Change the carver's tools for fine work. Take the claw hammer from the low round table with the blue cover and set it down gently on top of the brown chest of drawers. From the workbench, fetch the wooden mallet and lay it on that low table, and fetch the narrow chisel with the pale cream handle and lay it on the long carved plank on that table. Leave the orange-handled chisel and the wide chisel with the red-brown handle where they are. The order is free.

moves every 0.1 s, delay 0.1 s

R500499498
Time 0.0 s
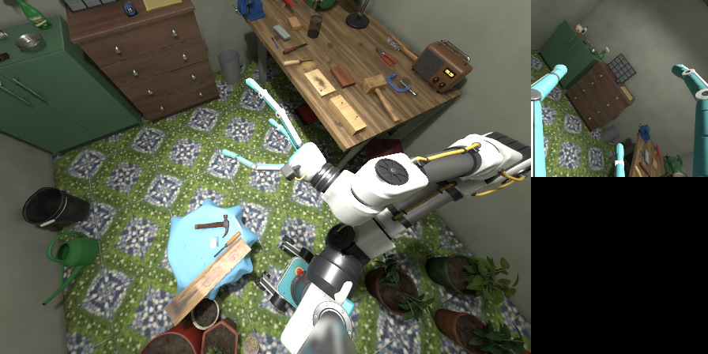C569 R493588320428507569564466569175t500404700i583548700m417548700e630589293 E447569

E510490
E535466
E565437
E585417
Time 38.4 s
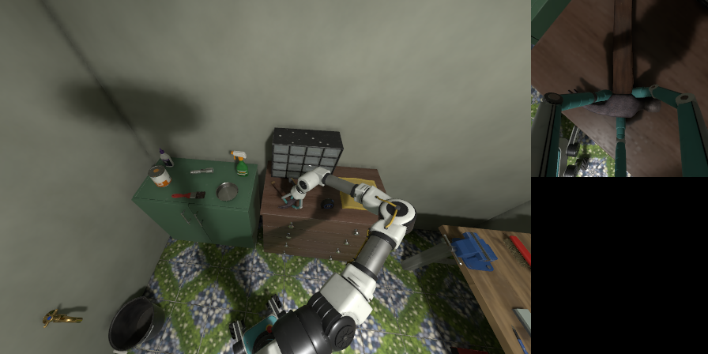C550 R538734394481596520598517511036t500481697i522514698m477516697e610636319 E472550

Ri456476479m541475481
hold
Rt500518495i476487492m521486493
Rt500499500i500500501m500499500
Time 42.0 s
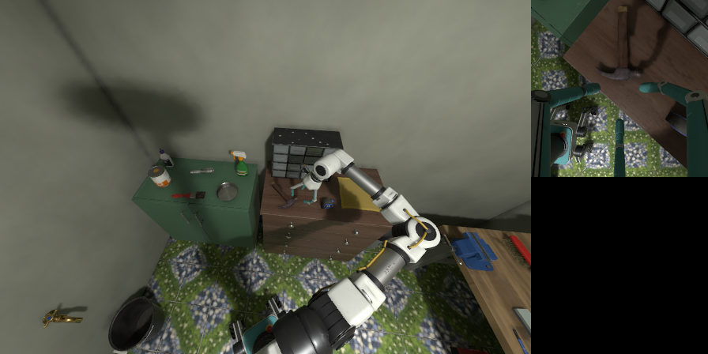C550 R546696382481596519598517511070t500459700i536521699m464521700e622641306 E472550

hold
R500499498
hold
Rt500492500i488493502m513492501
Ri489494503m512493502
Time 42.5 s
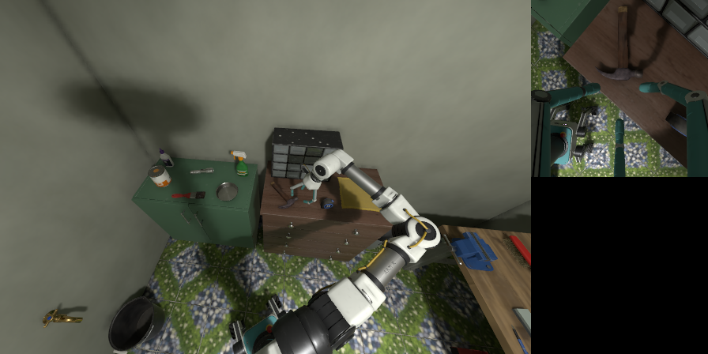C550 R546696382481596519598517511069t500459700i535521699m465521700e622640306 E472550

Ri488493502m512493501
Ri486492500m514492500
Ri485491498m515491498
Ri487492498m512493498
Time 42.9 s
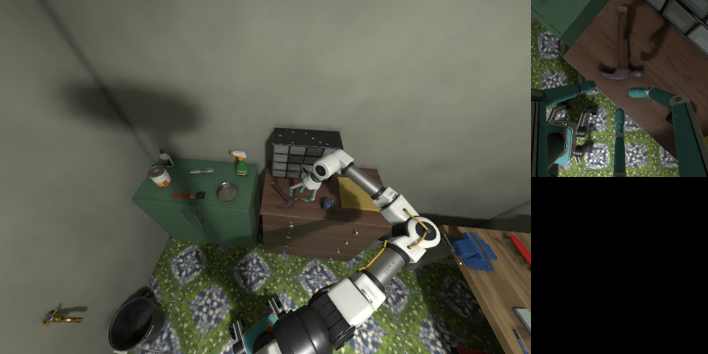C550 R546696382481596519598517511045t500451700i517510701m484509701e622641306 E472550

hold
hold
hold
hold
B501500499
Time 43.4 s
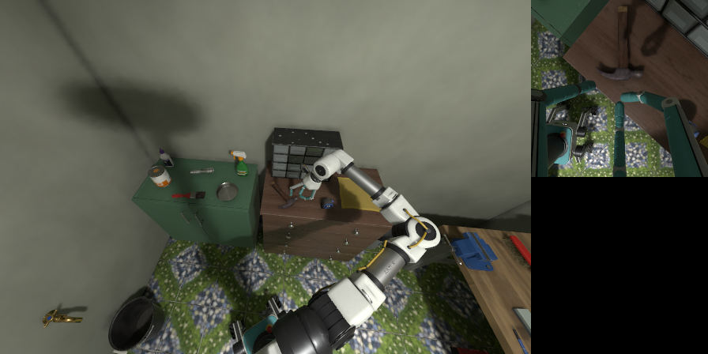C550 R546696382481596519598517511031t500451700i507504700m493504699e622641306 E472550

B501499495
B501497488
B501495482
B502493476
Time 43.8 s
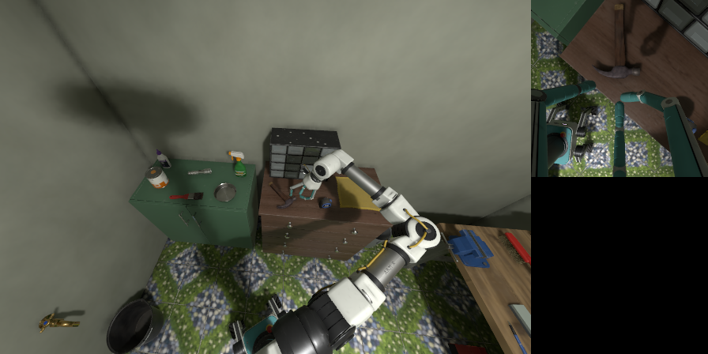C550 R547696382481596519598517511031t500451700i507504700m493504699e622641307 E472550

B502491469
B502490463
B503489458
B503487452
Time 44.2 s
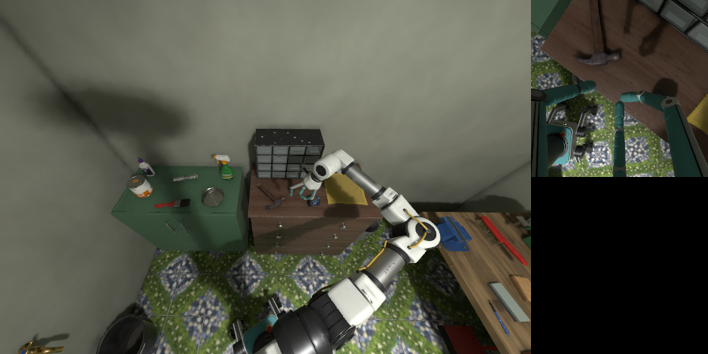C550 R547696383481596519598517511031t500451700i507504700m493504699e621641307 E472550

B503485446
B503484441
B504483437
B504482433
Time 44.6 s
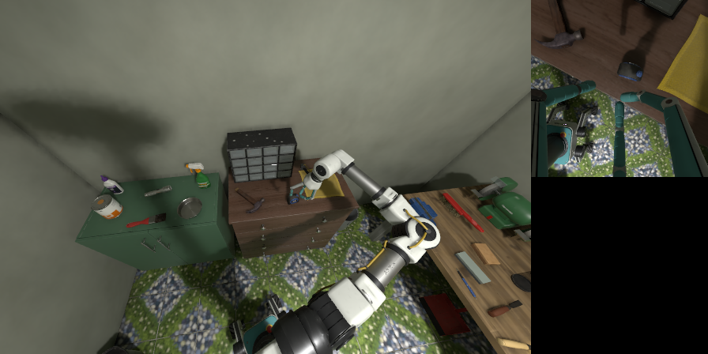C550 R547696383481596519598517511031t500451700i507504700m493504699e620641308 E472550

B504480428
B504479424
B505478421
B505478418
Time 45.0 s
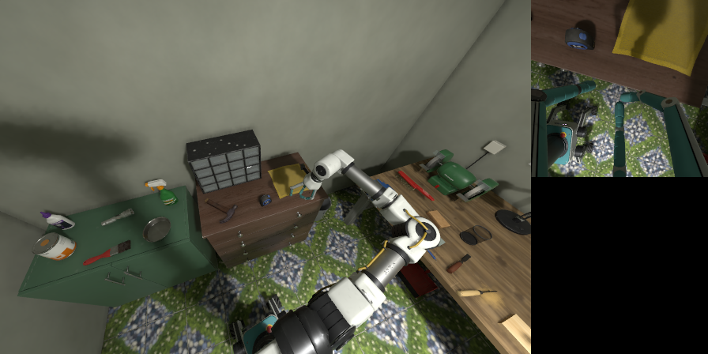C550 R547696382481596519598517511031t500451700i507504700m493504699e620641309 E472550

B505477416
B504477414
B504476412
B504476410
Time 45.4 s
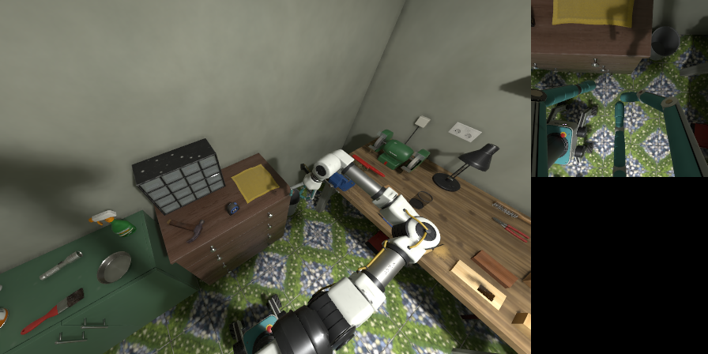C550 R547696382481596519598517511031t500451700i507504700m493504699e619641309 E472550

B505475409
B505475409
B505475410
B505475411
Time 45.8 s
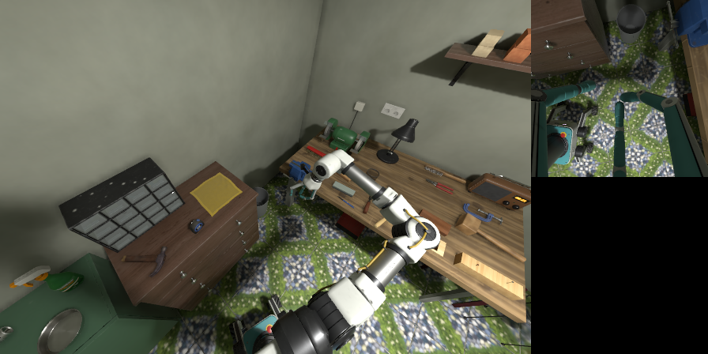C550 R547696382481596519598517511031t500451700i507504700m493504699e619641309 E472550

B505476411
B505476412
B504477415
B504477418
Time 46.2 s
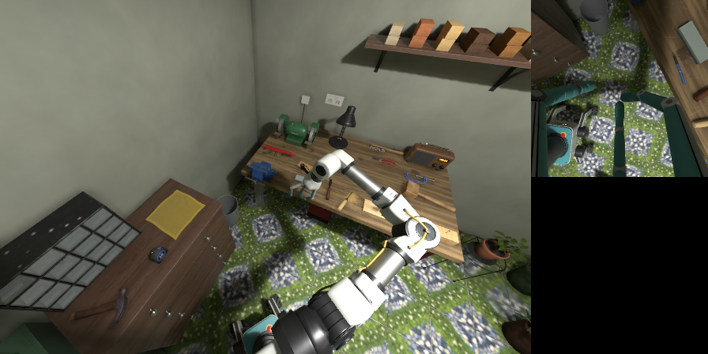C550 R546696382481596519598517511031t500451700i507504700m493504699e619641308 E472550

B504478420
B505479423
B504480427
B504481431
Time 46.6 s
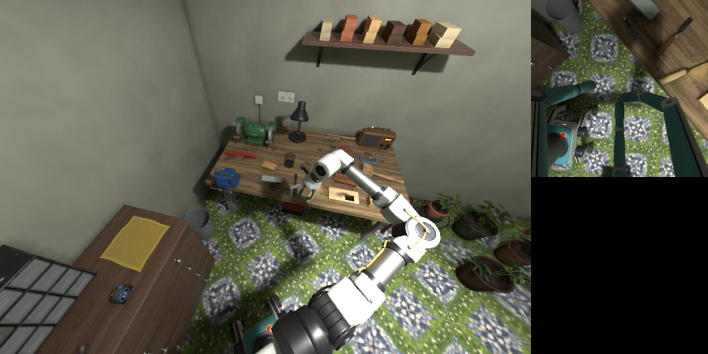C550 R546696382481596519598517511031t500451700i507504700m493504699e619641308 E472550

B503483435
B504484439
B503485445
B503486450
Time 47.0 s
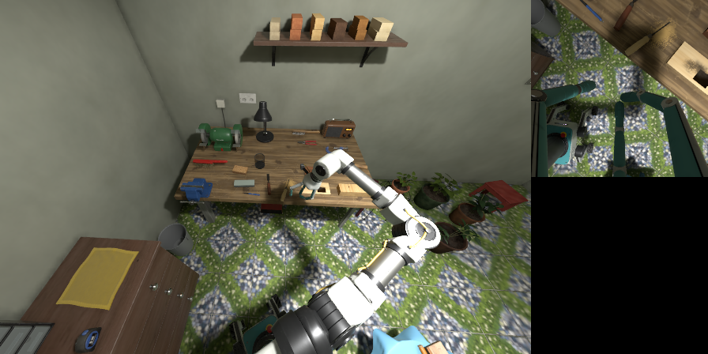C550 R546696382481596519598517511031t500451700i507504700m493504699e620641308 E472550

B503488456
B503490461
B502491467
B502493473
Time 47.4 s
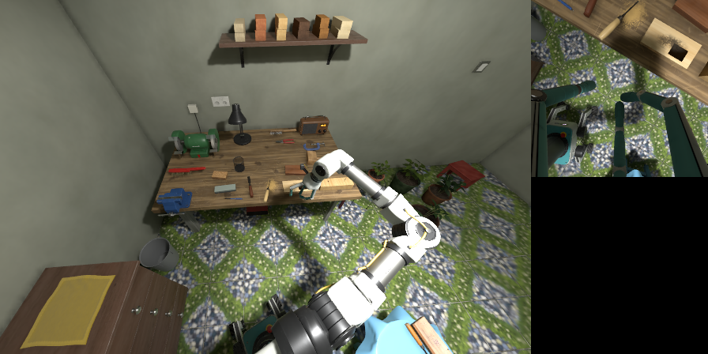C550 R546696382481596519598517511031t500451700i507504700m493504699e620641307 E472550

B502495480
B501497486
B500498492
hold
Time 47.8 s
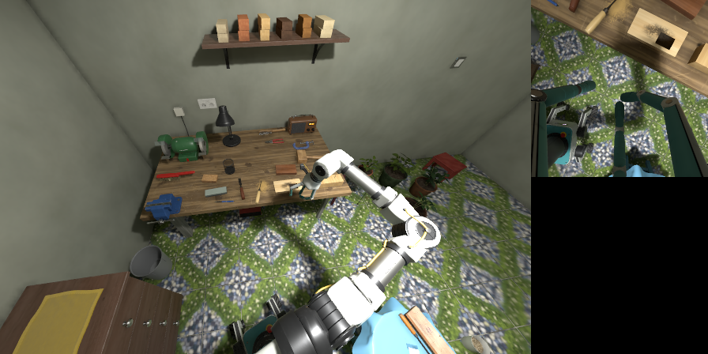C550 R546696382481596519598517511031t500451700i507504700m493504699e621640306 E472550

hold
hold
hold
R501500499
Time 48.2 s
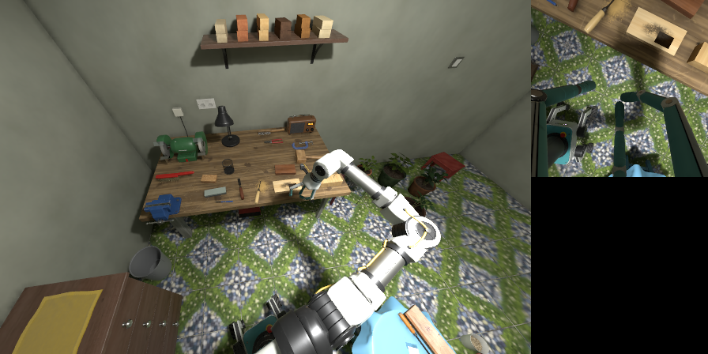C550 R546696382481596519598517511031t500451700i507504700m493504699e622640306 E472550

R503502499500502500500
R506505500500503500500
R509507500500505500500e505512496
R511510501500506500500e506514495
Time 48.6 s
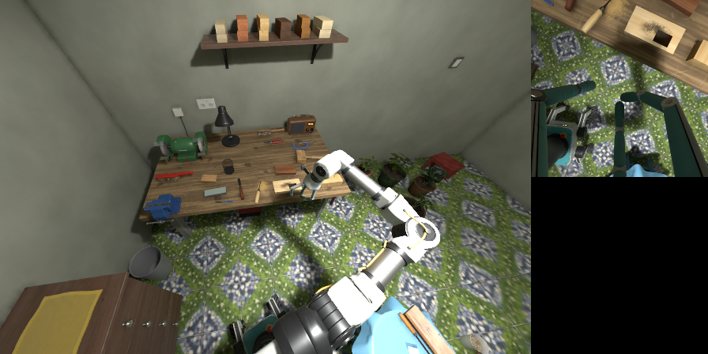C550 R548697383482596520598517509031t500451700i507504700m493504699e623642306 E472550

R512513501500507500500e506516495
R512517501500508501500e506521495
R512521501500508501500e505524496
R510524502500509501500e504527497
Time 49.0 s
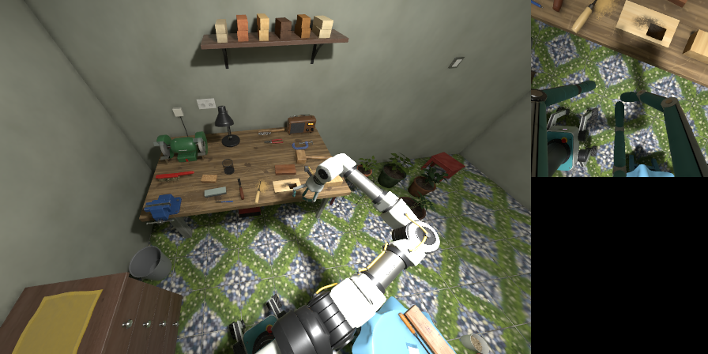C550 R552702383483596521598518501031t500451700i507504700m493504699e624646304 E472550

R507526502500509501500
R503529502500509501500e501533502
R498531503499509501500
R493532503500508500500
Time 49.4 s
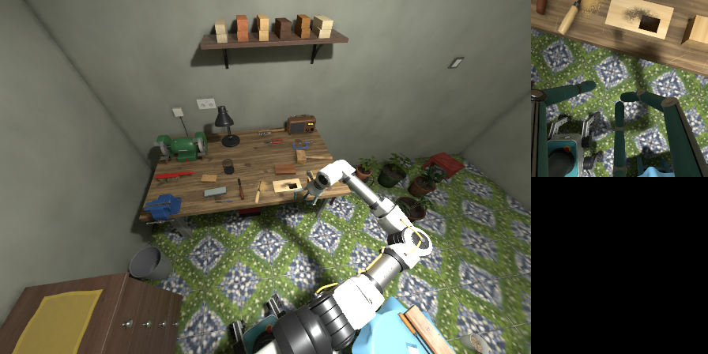C550 R554711385483596522598519491031t500451700i507504700m493504699e626656304 E472550

R486531504500508500500
R479530504501506500500
R472528506501505501500
R464526506502504501500e468450525
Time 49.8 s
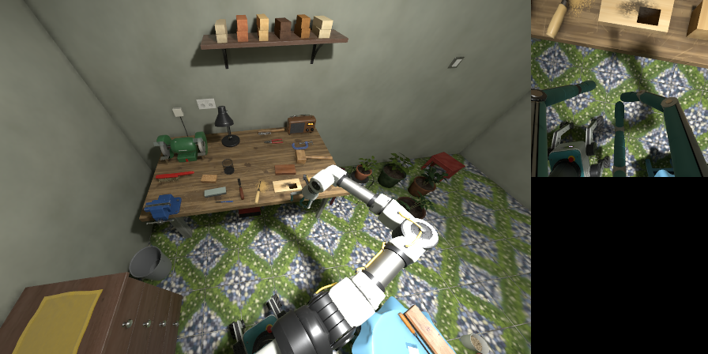C550 R551721386485596523597519483031t500451700i507504700m493504699e623644305 E472550

R459523507503503501500e466465529
R454518507504502500500e467482531
R451514507505500499500
R449509508506499499500
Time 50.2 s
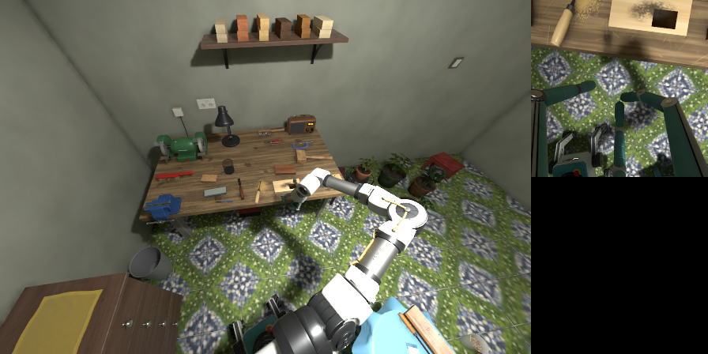C550 R537730389487595527596519479031t500451700i507504700m493504699e613630314 E472550

R447504508507499498500
R447499508508498498500
R448495508509498497500
R451491507510498497500e460489520
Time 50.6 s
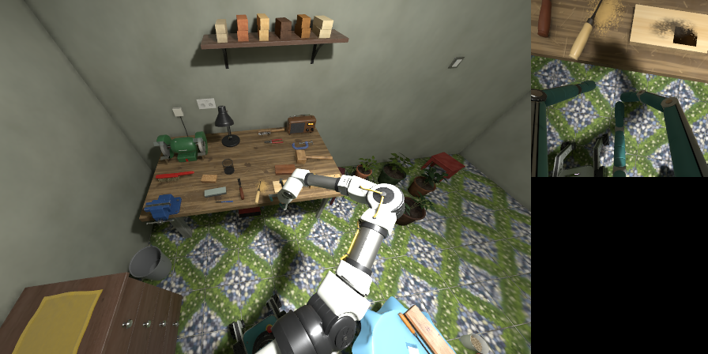C550 R520731393489593534597518482031t500451700i507504700m493504699e597622324 E472550

R454488507511498497500
R458486507511497497500
R463485507510497497500
R466484506510498497500
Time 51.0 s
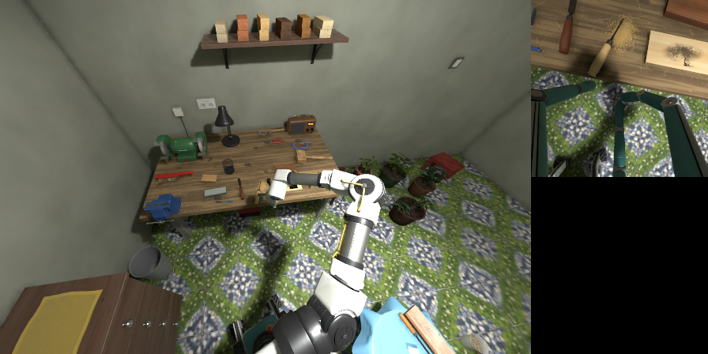C550 R506728396491589544598516487031t500451700i507504700m493504699e583617330 E472550

R471484505509498498500
R475485504509498498500
R480486503507499498500
R484488502506499498500
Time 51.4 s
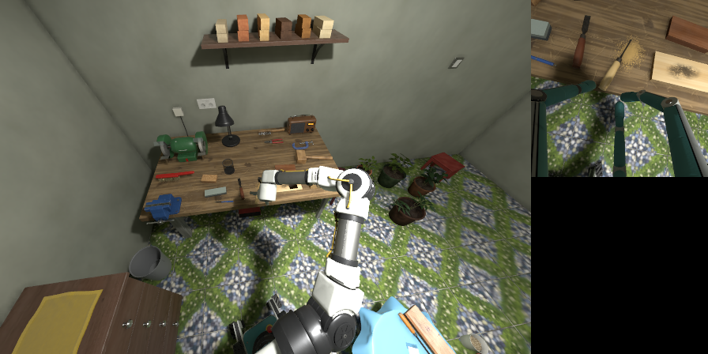C550 R497723399492585553598515491031t500451700i507504700m493504699e572612332 E472550

R488491502
R493494500503499500500
hold
R499498499501500500500
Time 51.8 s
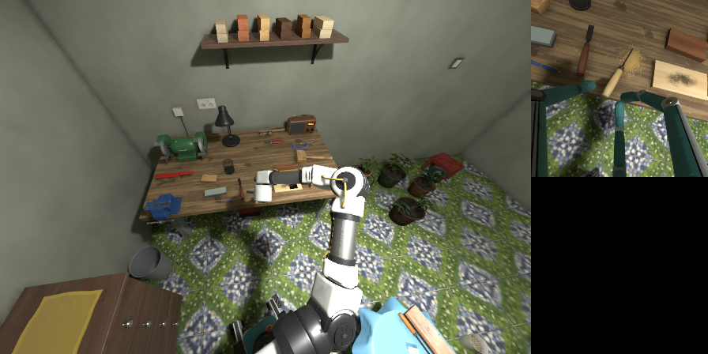C550 R493720400493582556599514492031t500451700i507504700m493504699e567609332 E472550

R499498499
hold
hold
hold
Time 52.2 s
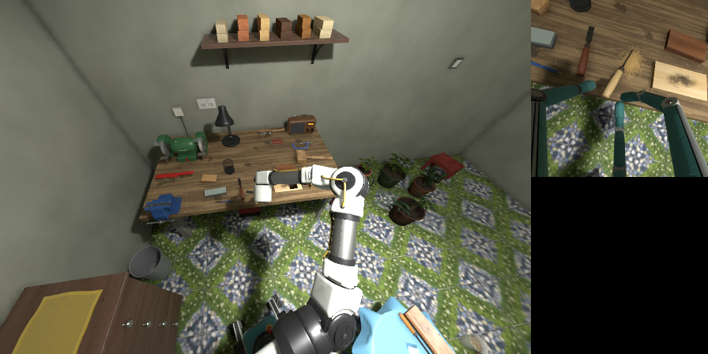C550 R493720401493582557599514492031t500451700i507504700m493504699e566609332 E472550

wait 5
R501499498
hold
hold
R500498498
hold
hold
hold
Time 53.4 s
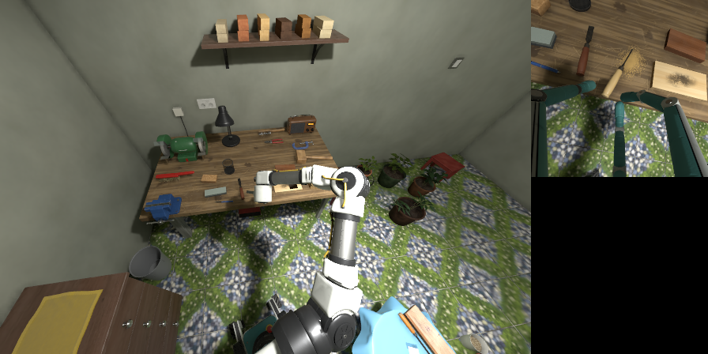C550 R493720400493582557599514492031t500451700i507504700m493504699e567609332 E472550

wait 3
R500502499
R500511499e494505501
R499521499e490511502
R499531499e488517504
R499533499499500499500e490521506
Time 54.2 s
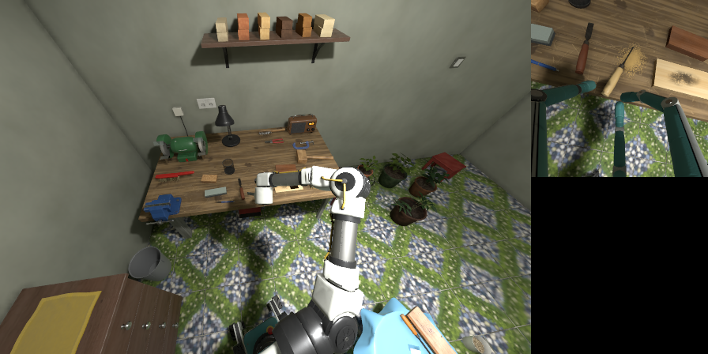C550 R495722398493582557599514492031t500451700i507504700m493504699e566606330 E472550

R500529499e493521506
R500524498500500500500e496521505
R500521498e499521504
R500515498e503520502
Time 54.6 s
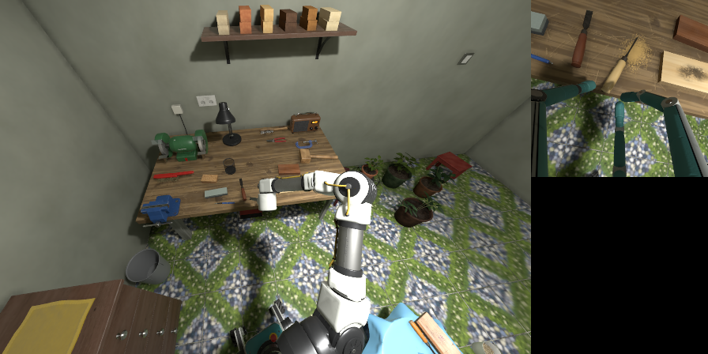C550 R499723390494582556599513492031t500451700i507504700m493504699e567604323 E472550

R500506498
R500499499501500500500
hold
hold
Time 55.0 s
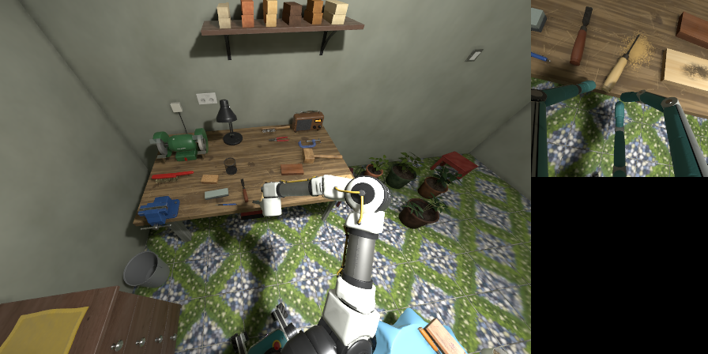C550 R503719383493582557599514492031t500451700i507504700m493504699e571601316 E472550

hold
hold
R499500500
R499504505e505513508
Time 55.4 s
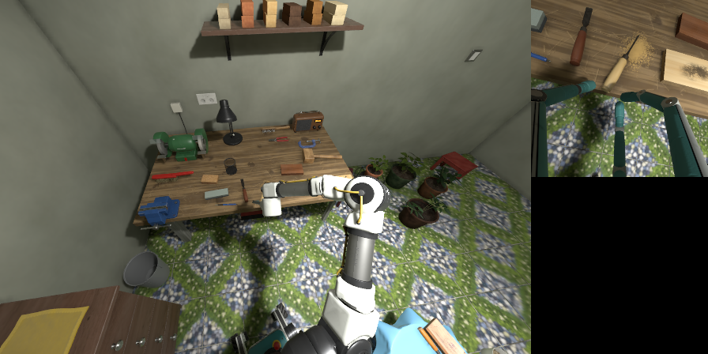C550 R503719384493582557599514492031t500451700i507504700m493504699e571601317 E472550

R499509513e509525514
R499518524500501500500e511538521
R499525534e511549525
R499532539500502500500e505550525
